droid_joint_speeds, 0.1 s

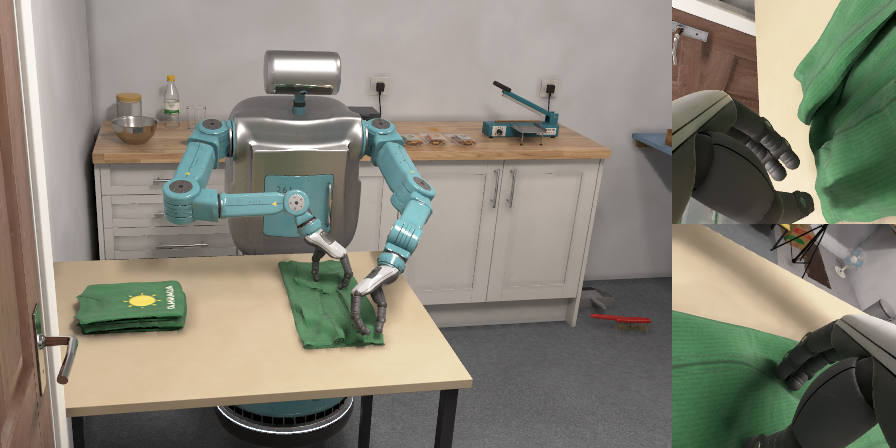R joints 85 23 -88 112 54 -62 36, 453 34 20, -2 -3 -100, 55 83 -3, 55, tips 15 11 124, 22 81 125, 4 82 125. L joints 85 9 -63 40 80 -44 -62, 758 64 41, 46 5 -89, -30 95 -10, 22, tips 15 -28 124, 21 -65 125, 4 -65 125. Torso joints 205. Base. Camera 2232 -377 856, -91 22 -35, 21 98 5

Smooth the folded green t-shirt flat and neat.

[-0.03, 0.01, -0.01, 0.08, -0.07, -0.03, 0.07, 0.42, 0.000, 0.000, 0.000, -0.011, 0.011, 0.011, 0.000, 0.000, 0.000, 0.04, 0.13, -0.14, 0.35, -0.40, -0.05, 1.11, 0.73, 0.000, 0.000, 0.000, 0.000, 0.000, 0.000, 0.000, 0.000, 0.000, 0.000, 0.000, 0.000, 0.00]
